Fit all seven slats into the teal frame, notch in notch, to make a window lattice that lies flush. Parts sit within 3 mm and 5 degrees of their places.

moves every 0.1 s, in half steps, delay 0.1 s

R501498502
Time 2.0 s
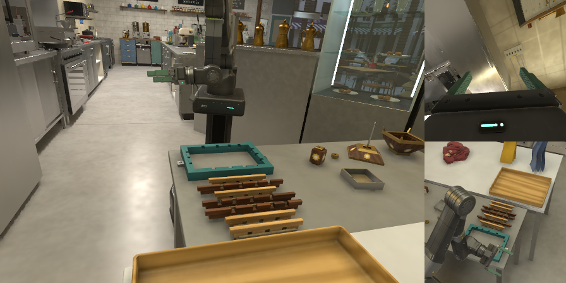C524 R444539488401507492505467406110e499445498

B503500505
B511502519
B522504536
B531506551
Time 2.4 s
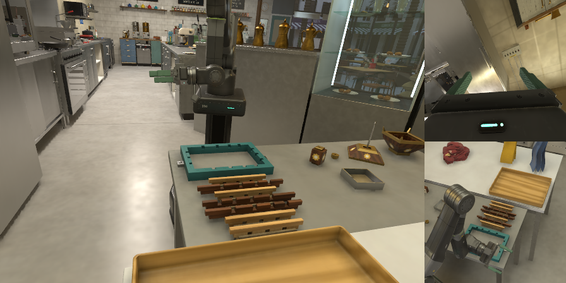C524 R447539483401507488509467406110e501444496

B537507561
R502500499 B539508565
B538507562
B533506554
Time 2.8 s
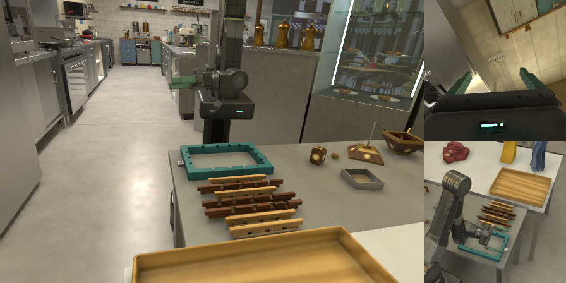C524 R470539456405507471526467409110e519444480

B525505541
B514503524
hold
hold
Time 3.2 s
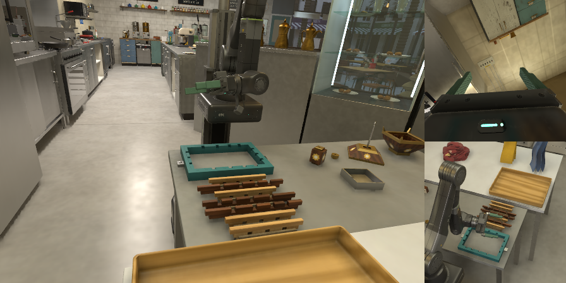C524 R485539443408507461535467412110e534444470

hold
hold
hold
hold
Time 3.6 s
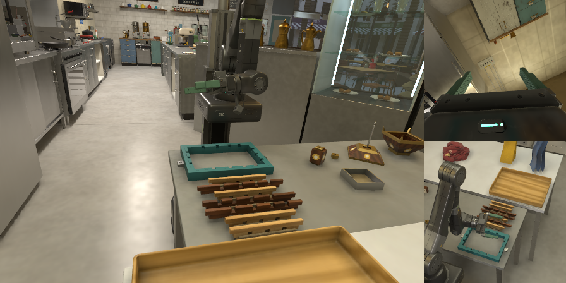C524 R485539443408507461535467412110e534444470

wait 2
R501502497499500498500
R501508491498500494500
R502516482498498488500
R504524475497496484500
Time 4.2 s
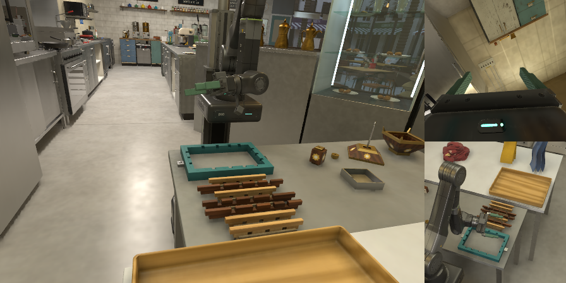C524 R485540441408510461534466412110e533445470

R507530466495496479500
R510536456494494475500
R514540449494494470500
R519542439495492466500
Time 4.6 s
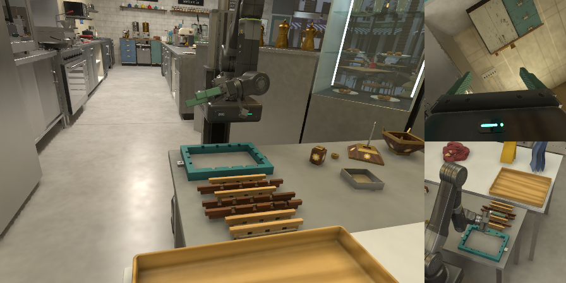C524 R487547433413523457530457415110e532445470

R525542430494490464500
R529542423493488460500
R535540416492488458500
R540534412493486456500
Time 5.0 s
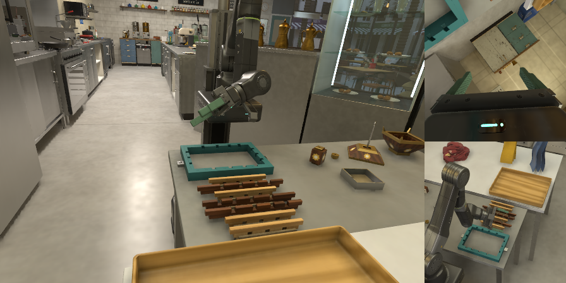C524 R492557417425543450522446419110e529445470

R545528409495482455500
R546520406495482453500
R547512404497482453500
R548504405499480454500
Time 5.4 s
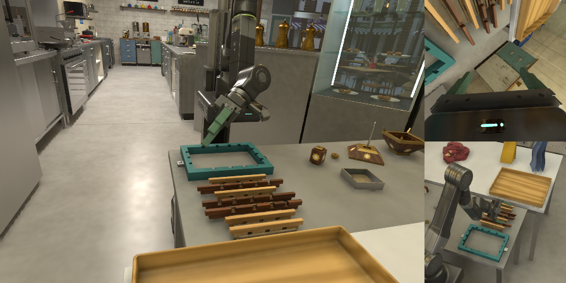C524 R502563396449562441512437424110e525445470

R546498412499480454500
R542492420502480455500
R539488428504480456500
R540488438509478459500
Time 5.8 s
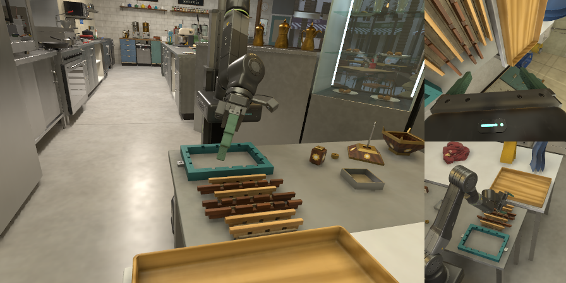C524 R511563377480574436501435424110e519445469

R541490452514478459500
R542488462517476463500
R540490476519476464500
R539494491522476465500
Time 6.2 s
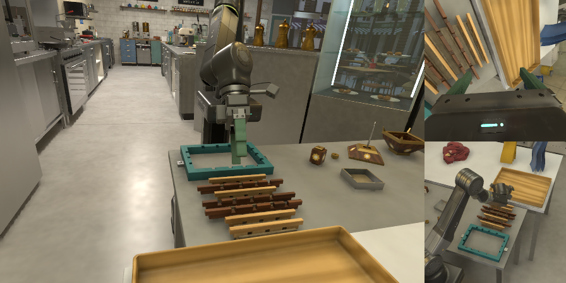C524 R519561368512582444496444417110e512449466

R539494502523476469500
R533494510524476473500
R529492518525478475500
R523492524526478476500
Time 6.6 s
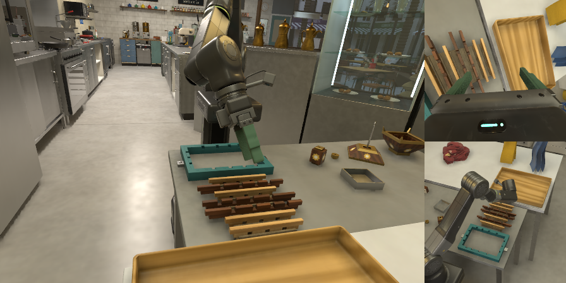C524 R527560368539585464501460408110e508454462

R515488526526480478500
R510486528527482480500
R506482530524482483500
R500482532523484486500
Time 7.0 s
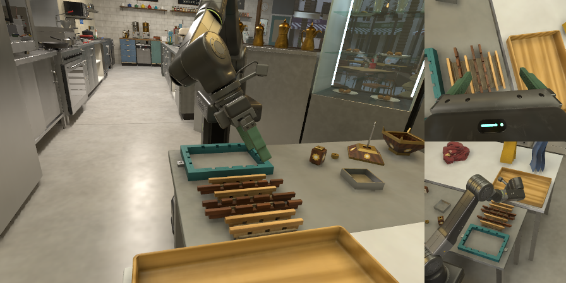C524 R530558373555582487509478403110e504460459

R498482530521486488500
R496484527520486489500
R496484525516488492500
R493486523515490493500
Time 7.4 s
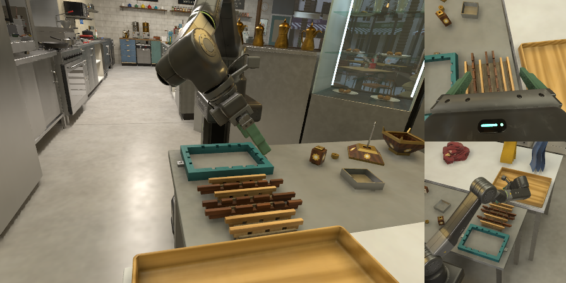C524 R529554379563578507519493402110e500465456

R494486519513492495500
R496488514509494497500
R498492511506496498500
R499496509504498499500
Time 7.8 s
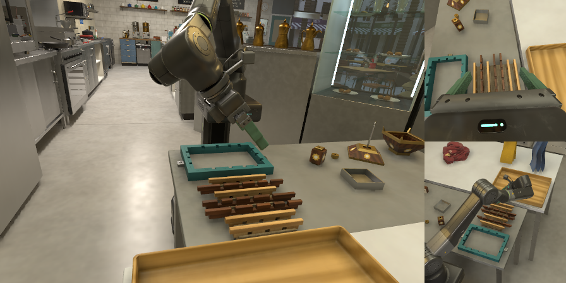C524 R528552382564575515523499403110e499467455

hold
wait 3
R503496503
R504496505
hold
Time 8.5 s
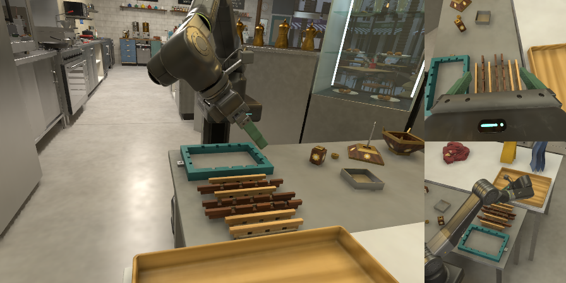C524 R527551383565575516524500403110e499467455

hold
R501500502500500500460
R501512502500500500460
R501528502500500500460
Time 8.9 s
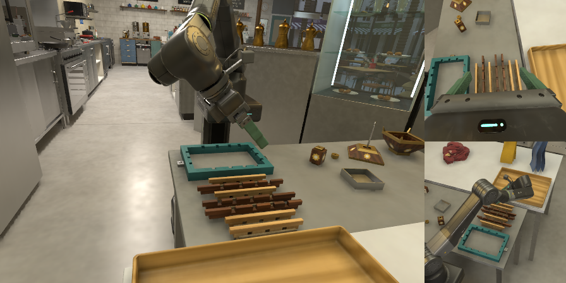C524 R528552383565575516524500403110e499467455

R501548504500500500460
R501562504500500500460
R501570504498500501460
R501572502498500501479
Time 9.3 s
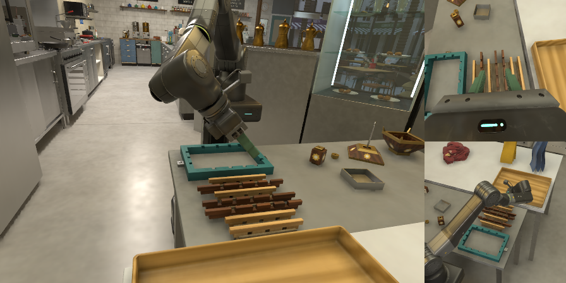C524 R528563383565574517524501403034e498472453

R503570501
R503570501
R501572502
R501570504
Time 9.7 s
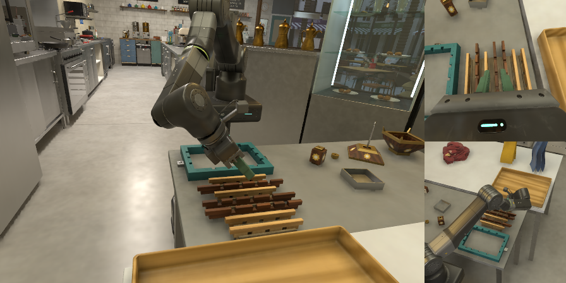C524 R528579383565575516524500403024e497481448

R501558504
R501546504
R501530502
R501520502
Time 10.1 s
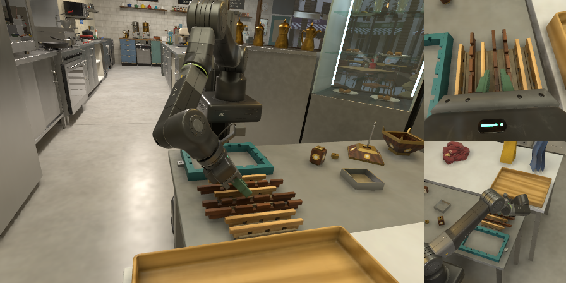C524 R528591384565575516524500403024e496489445

R503518501
R503522501
R501520502
R501512502
